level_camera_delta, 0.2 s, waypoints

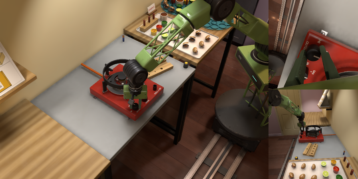R 10 1116 940, 1 100 0, -100 1 -1, 33. Base. Camera 1998, 0 72 69, 100 0 0

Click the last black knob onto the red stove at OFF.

R500512500500501501491 B500500500
